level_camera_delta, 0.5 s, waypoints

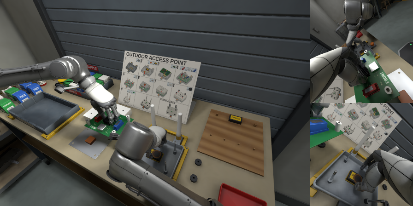R -32 518 340, 0 100 0, 46 0 89, 31, tips 13 18 134, 16 83 136, 7 47 80, -11 43 71. L -218 440 437, 0 100 0, -89 0 46, 25, tips 15 -30 135, 25 -70 135, 7 -71 135, -11 -47 60. Base. Camera 573, -4 64 77, 100 6 0

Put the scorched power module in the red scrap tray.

R501531501500500499499t501500500i500500500m500500499r500500499 L500499500500500500485t499479494i499511496m499510496r500500500 B500500500
